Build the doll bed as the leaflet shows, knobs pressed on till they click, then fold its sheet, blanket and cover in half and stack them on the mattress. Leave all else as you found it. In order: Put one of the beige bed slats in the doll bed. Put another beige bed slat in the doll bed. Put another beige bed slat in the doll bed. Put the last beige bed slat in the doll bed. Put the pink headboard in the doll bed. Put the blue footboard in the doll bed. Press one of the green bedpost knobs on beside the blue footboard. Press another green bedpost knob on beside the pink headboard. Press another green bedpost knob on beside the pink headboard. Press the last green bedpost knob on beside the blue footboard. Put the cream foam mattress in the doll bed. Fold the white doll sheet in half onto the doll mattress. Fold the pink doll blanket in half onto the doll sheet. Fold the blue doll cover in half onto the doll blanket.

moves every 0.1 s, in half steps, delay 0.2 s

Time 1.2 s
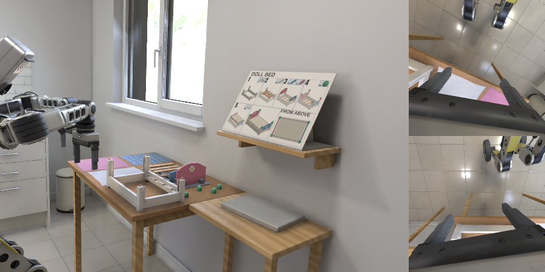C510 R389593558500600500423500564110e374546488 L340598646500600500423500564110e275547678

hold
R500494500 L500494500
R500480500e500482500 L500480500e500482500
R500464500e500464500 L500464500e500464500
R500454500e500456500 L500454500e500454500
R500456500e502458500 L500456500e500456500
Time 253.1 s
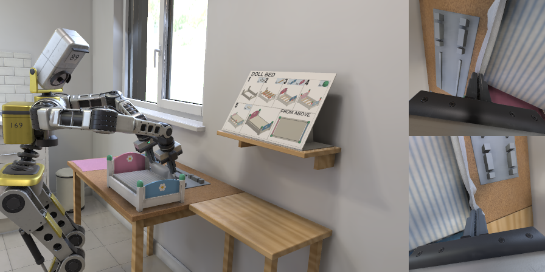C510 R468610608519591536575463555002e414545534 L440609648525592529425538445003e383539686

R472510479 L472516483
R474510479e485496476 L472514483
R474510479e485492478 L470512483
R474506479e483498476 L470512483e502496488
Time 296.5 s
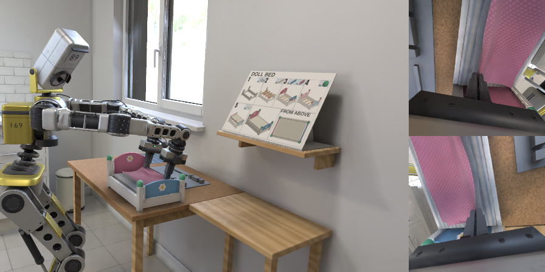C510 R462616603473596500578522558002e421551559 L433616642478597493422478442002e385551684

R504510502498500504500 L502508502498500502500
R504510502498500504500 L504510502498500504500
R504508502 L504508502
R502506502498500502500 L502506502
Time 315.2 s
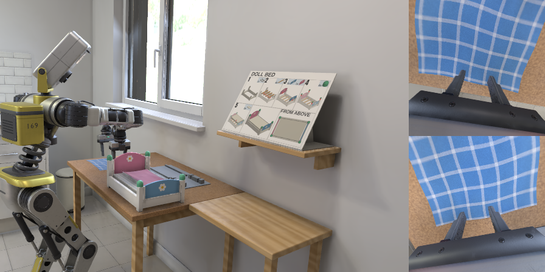C510 R383632718495599510582499557052e416557651 L355632758508599491418501443051e288556732

R506520506 L506520504
R504518504 L504518504500500500500
R502514502 L504514504
R502510500 L502510502
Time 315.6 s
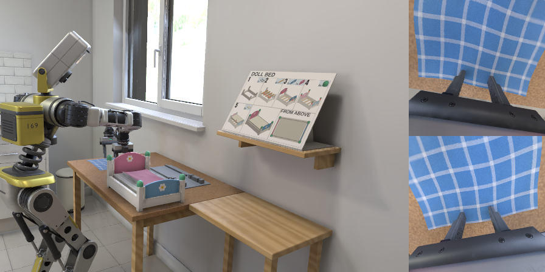C510 R385637720494599508582500558052e414560651 L357636760507599490418500443051e294559731

R500506500 L500506500
R500504500 L500504500
R500506500 L500506500
hold
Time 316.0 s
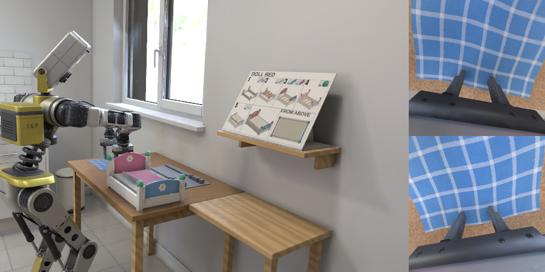C510 R385638720494599509582500558052e413561652 L358638760507599490418500443051e296561730

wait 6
R500506500500500500493 L500506500500500500494
hold
hold
hold
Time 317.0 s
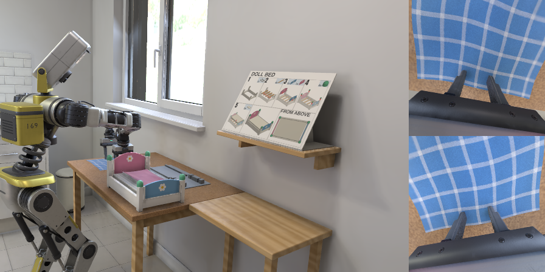C510 R385638720494599509582500558045e413561652 L358638760507599490418500443046e296561730

R502506500500500500496 L500506500500500500495
hold
hold
hold
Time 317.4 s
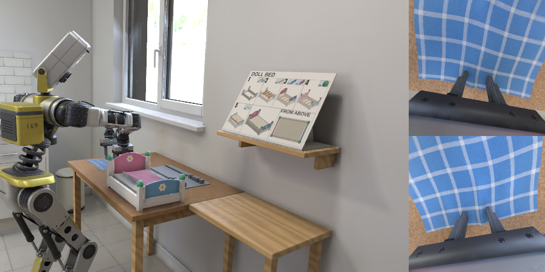C510 R385638720494599509582500558042e413561652 L358638760507599491418500442041e296561730

R502506500500500500494 L500506500498500500495
hold
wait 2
R502506500500502500496 L498506500500500500495
hold
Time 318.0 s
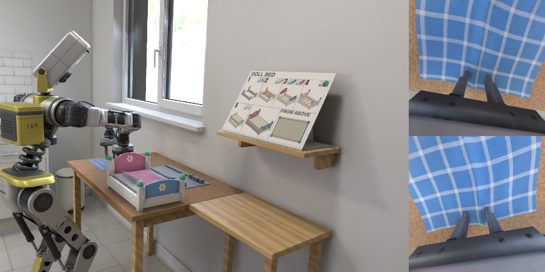C510 R385638720494599509582500558036e413561651 L358638760507599490418500442037e296561730

hold
hold
R500506500500500500494 L500506500500500502495
hold
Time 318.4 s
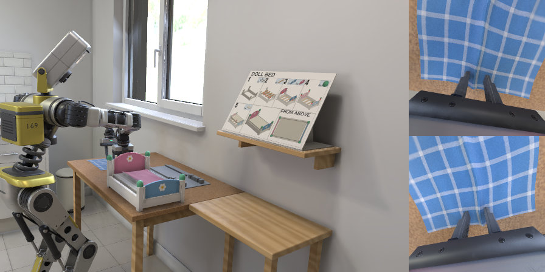C510 R385638720494599509582500557032e413561651 L358638760507599490418500442032e295561730

hold
hold
R502506500498500500495 L498506500500500500495
hold
hold
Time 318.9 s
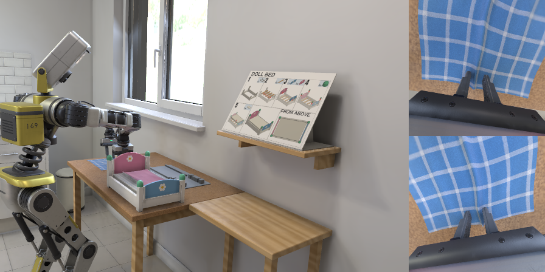C510 R385638720494599509582500557027e413561651 L358638760507599490418500442027e296561730

hold
R500506500500500500495 L498506500498500500494
hold
hold
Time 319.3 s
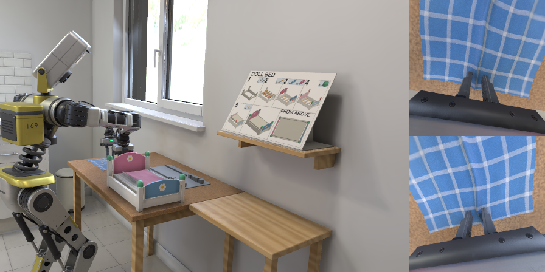C510 R386638720494599509582500557018e413561652 L358638760507599490418500442017e296561730

R500506498
R500506498500500500495 L498506500500500502496
hold
hold
hold
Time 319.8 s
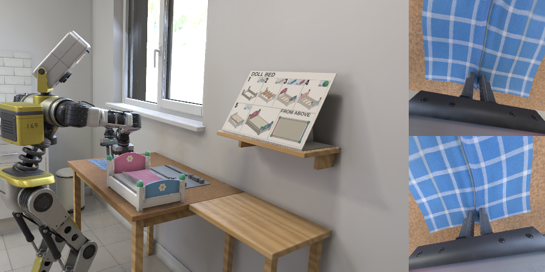C510 R386638720494599509582500557013e413561651 L358638760507599490418500442013e296561730

R498506498498500500496 L498506500500500500496
hold
R498506498
hold
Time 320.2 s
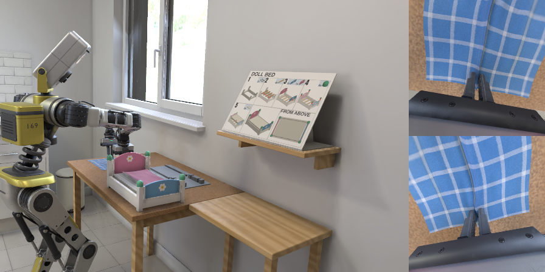C510 R386638720494599509582500557009e413561652 L358638760507599490418500442009e296561730

R498506498500500500497 L498506498500500502497
hold
R498506498498500502504 L498506500500502500505
hold
hold
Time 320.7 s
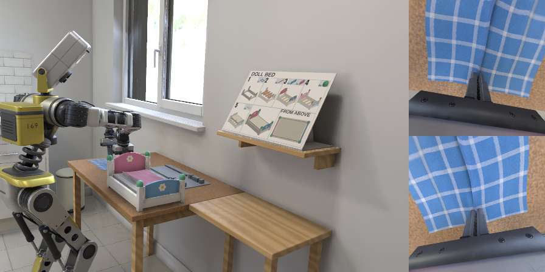C510 R386638720495599509582499557003e413561651 L358638760507599491418500442003e296561730

R500500500500500500500 L500500500500500500500
hold
L500502500500500500497
hold
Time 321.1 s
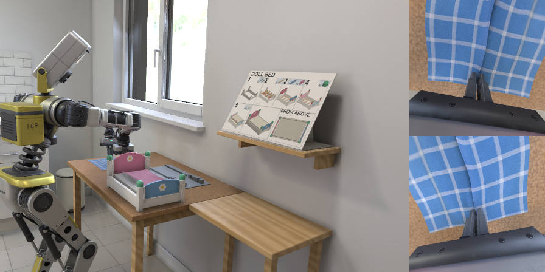C510 R386638720494599509582500557004e413561652 L358638760507599491418501443006e295561730

L500502500500500500505
hold
hold
hold
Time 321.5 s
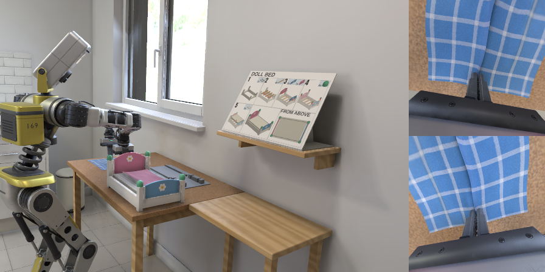C510 R386638720494599509582500557004e413561652 L358638760507599491418501443004e295561730

hold
hold
R500502500500500500495 L500502500500500500495
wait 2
R500504500
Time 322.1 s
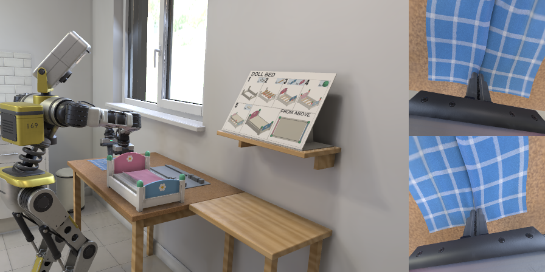C510 R386638720494599509582500557002e413561651 L358638760507599491418501443002e295561730

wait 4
R500500500 L500500500
R500494500 L500494500
R500486500 L500486500
R500478500 L500478500
R500474500 L500476500
R500474500 L500476502
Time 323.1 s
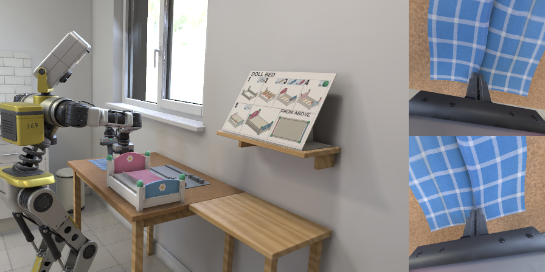C510 R386636720494599509582500557002e414560651 L358636760507599491418501443002e295560730

R500476500 L500474502498500500500
R500476500 L500474500
R500476500 L500476500
R500476500 L500476500
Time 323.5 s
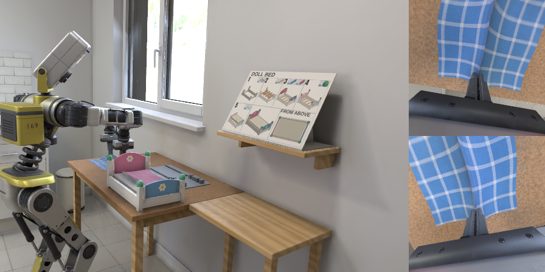C510 R386631720494599509582500557002e415557651 L358631760507599490418500443002e294557731

R500476500 L500476500
R500476500 L502476500
R500478500 L502478500
R500480500 L500480500500500502500
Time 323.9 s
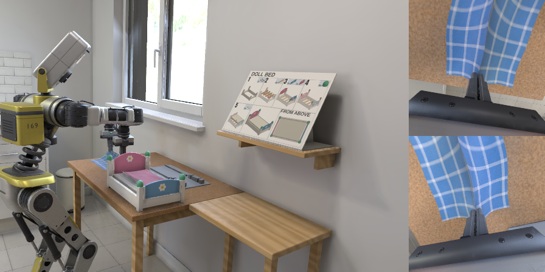C510 R386625720494599509582500557002e416555651 L358626760507599490418500443002e293555731

R500486500 L498486500
R500492500 L500492500
R500496500
hold
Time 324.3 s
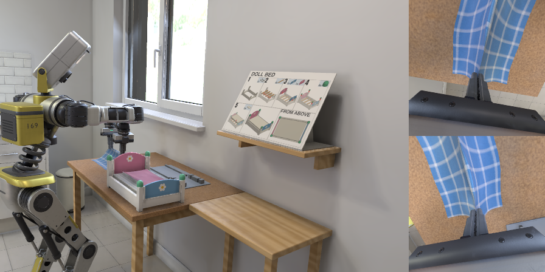C510 R386622720494599509582500557002e416552650 L358622760507599490418500443002e293553732

hold
L500500500
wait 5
R500496500 L500496500
R500490500 L500490500
R500478500500500498500 L500478500502500498500
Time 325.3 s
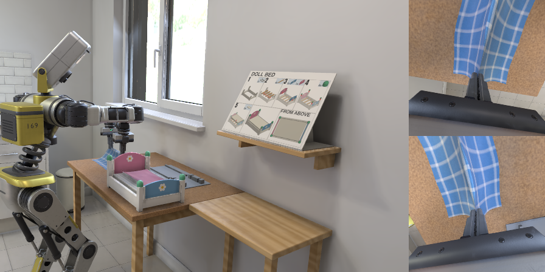C510 R386621720494599509582500557002e416552650 L358621760507599490418500443002e293552732

R500470500 L500468500
R500460500502500498500 L500460500504500498500
R500452500502500496500 L500454500504500498500
R500446500502500496500 L500448500504500498500
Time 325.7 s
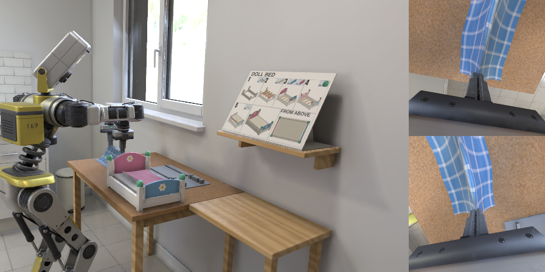C510 R386616720495599509582499557002e417550650 L358616760508599491418501443002e291550732

R500446500502500496500 L500446498504500498500
R502446498504500496500 L500446498504500498500
R502446496502500496500 L500444496504500498500
R502444494502498496500 L500444492506498498500
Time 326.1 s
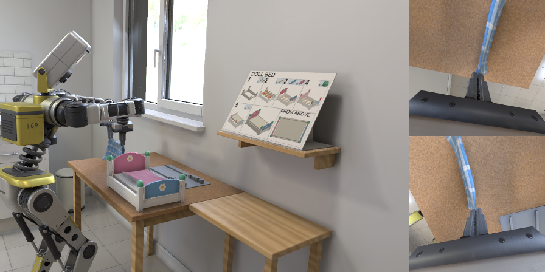C510 R386605720498599511582495557002e417544649 L358605760509599495418505443002e288545732

R504444490502496496500 L502444486506496498500
R508444484502496496500 L503442478504496498500
R511444478502494496500 L503444470504494498500e488464496
R513446470502492498500 L503446462504492500500
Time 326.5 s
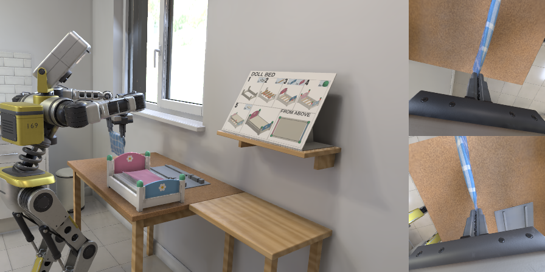C510 R386593719500599513581492558002e419537647 L358593758511599499419508442002e286539732

R515448464502490498500 L505448456504490500500
R517450462502490498500 L505450452504490498500
R517452462502490496500 L503452450504490498500
R517452462502490496500 L503452448504490500500
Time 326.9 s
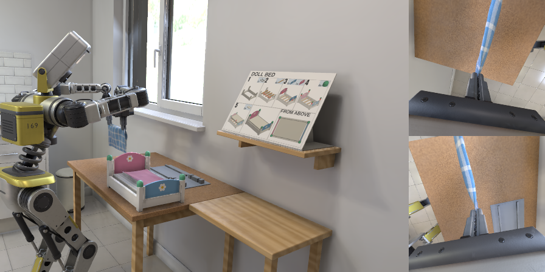C510 R389581712501599515577489563002e423531641 L359581749511599503423511437002e283532731

R517452460502490498500 L505452448504490500500
R517452460502490498500 L505452450504490500500
R517454462502490498500 L503454452504490500500
R515458466502490498500e511478466 L503458456504490500500
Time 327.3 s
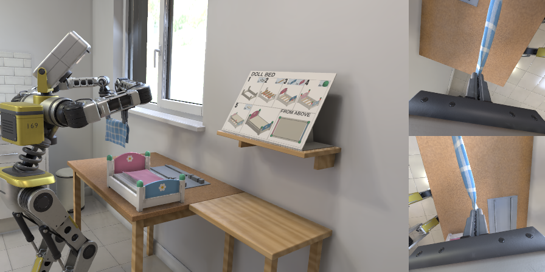C510 R393570703502598518572486568002e428526633 L360570738511599507428513432002e282526729

R513462470500492498500 L503462460504490498500
R513468474500494498500 L503468466502492500500
R511474478500494498500 L503472472502494500500
R508480484500496498500 L503478478
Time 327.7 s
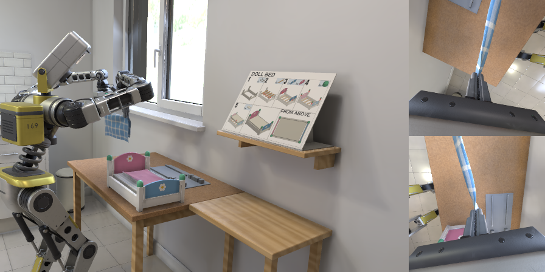C510 R396561696503598519567484573002e431522626 L360561729511599512434516427002e283520727

R506482488502496498500 L500484482502496500500
R504488490 L500490488
R502494494500498500500 L502494492
R500498498
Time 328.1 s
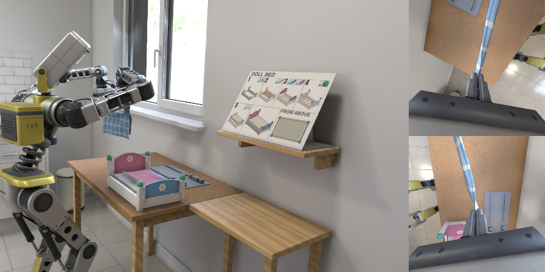C510 R398557693503598520564482575002e432520622 L361557724511599513436517425002e284517726

L500498500
R500500500
hold
hold
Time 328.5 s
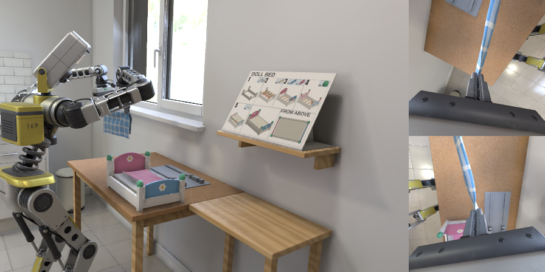C510 R398557692503598520564483575002e432520621 L361556724511599513436517425002e285517725

hold
hold
hold
hold
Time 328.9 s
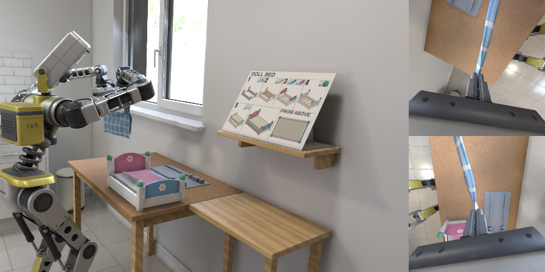C510 R398557692503598520564483575002e432520621 L361556724511599513436517425002e285517725

hold
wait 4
B500500496
B500500485
B500500471
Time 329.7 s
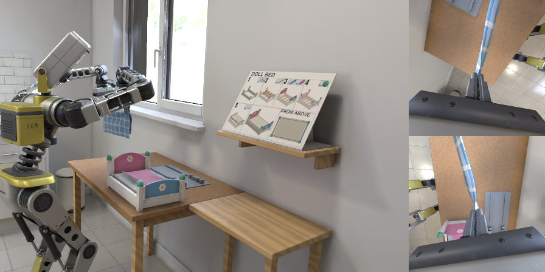C510 R398557692503598520564483575002e432520621 L361556724511599513436517425002e285517725

R502500498 B500500458
L502500498 B500500448
R502500498 B500500439
L502500500 B500500431
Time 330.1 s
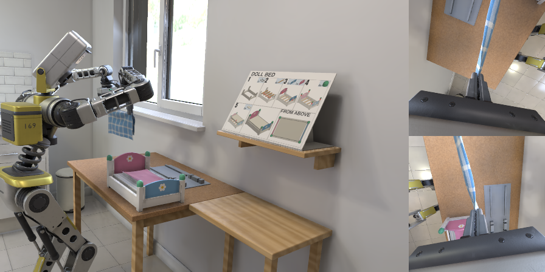C510 R405557684505598519571483569002e432520612 L371556719512599512429517432002e294517728

L502500500 B500500427
B500500425
R500500500500502500500 B500500426
B500500429
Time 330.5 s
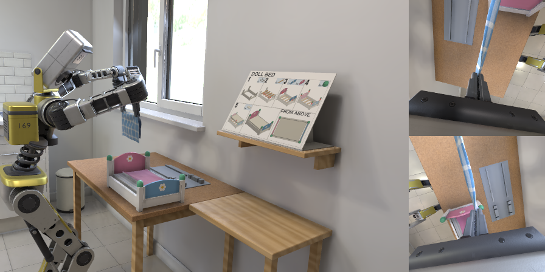C510 R418557664509598518583483552002e429520589 L392556705514599509416517448002e317517730

B500500436
B500500444
B500500454
B500500466
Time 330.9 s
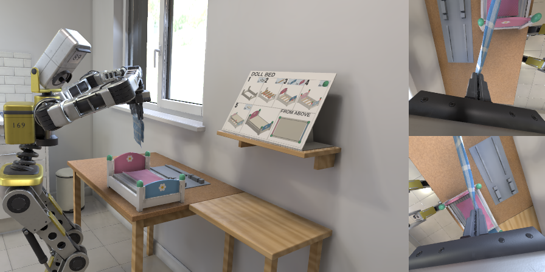C510 R426557642512598516593483533002e421520566 L409556688516599506407517466002e341517727

L498500502 B500500479
R498498502
R498498504
R500500502 L500500502
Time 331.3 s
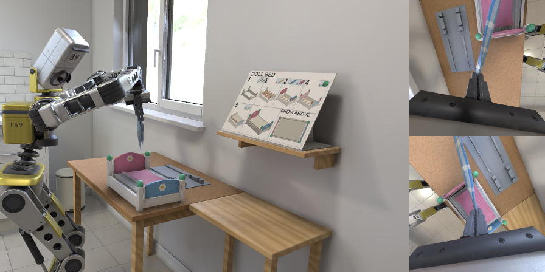C510 R428557632514598515595483525002e415520554 L415556679516599505405517475002e353517724

hold
L500500500
hold
hold
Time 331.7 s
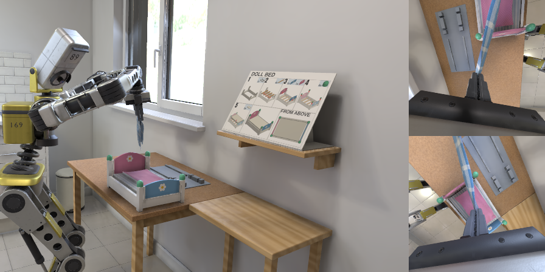C510 R427556633514598515595483525002e415520555 L415556680516599505405517475002e353517724

hold
hold
hold
hold
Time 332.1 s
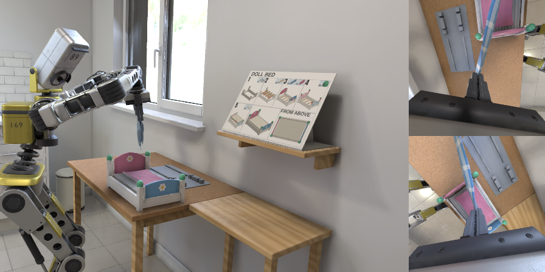C510 R427557633514598515595483525002e415520555 L415556680516599505405517475002e353517724

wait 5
R504500498 L502500498
R508500494500498500500 L504500494500498500500
R514500490500496500500 L508500486500496500500
R520500484500494500500 L512502480502494500500
R531500479502492502500 L519502474502492502500
R537502475502490502500 L523502469502490502500
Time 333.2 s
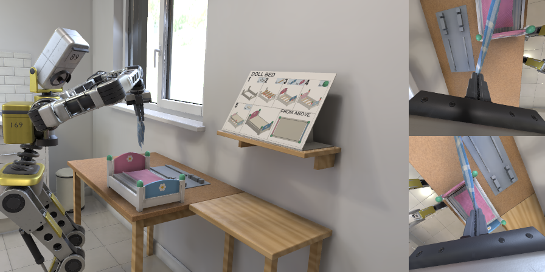C510 R429557632514598515595483527002e415521554 L416556678516599505405517473002e354516723

R545502471502488500500 L525502461502488500500
R549502467502486500500 L529502457502486500500
R553500465500486500500 L531500455502486502500
R555500463500486500500 L531502453502486502500
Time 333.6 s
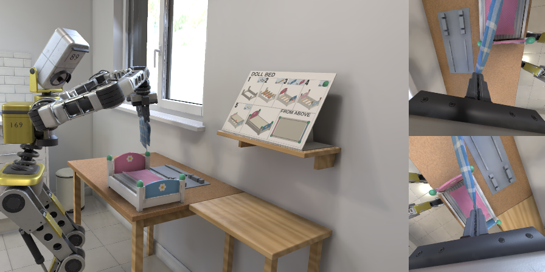C510 R437557626511598517593483533002e415524550 L420557671515599508407516466002e360515716

R555502463502484502500 L531502453502484500500
R553502463502484502500 L533500453502484500500
R553502463502484500500 L533500453502486500500
R555502463502486500500 L531502453502486500500
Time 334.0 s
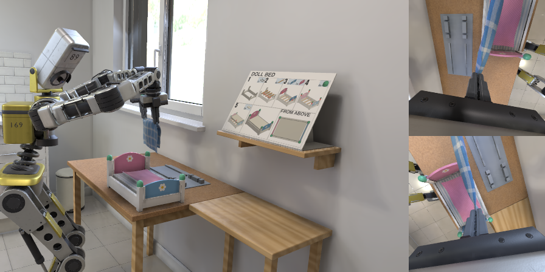C510 R449557618508598519589484544002e415527546 L427557661512599511412516456002e368514704

R553506465500486502500 L529506455502484502500
R547512469500486502500 L527512459502486502500
R537524475500488502500 L521524466500490502500
R524532481498492502500 L515534476500492502500
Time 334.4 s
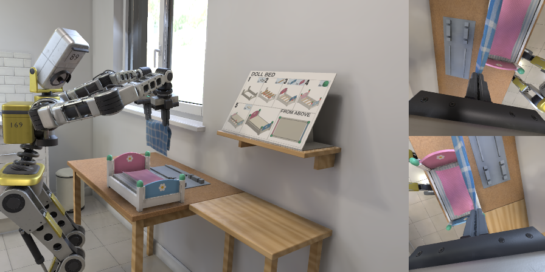C510 R460558610505598521583485553002e416529546 L434558651510599513417515447002e375515690

R514536488 L508538486498496502500
R506538494498498502500 L504538494498498502500
R502536498 L500536498498498502500
R500536500498500502500 L498536500498500502500
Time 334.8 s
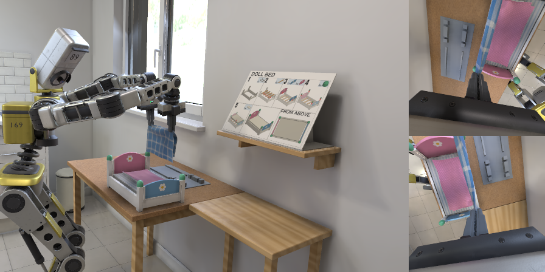C510 R466564606502598521580486558002e417532546 L437564645507599514420514442002e378519683

R498536500498500502500 L498534500498500502500
R498536500498500504500 L498534500498500504500
R498536498 L498536498
R498534498498500502500 L498536498498500502500
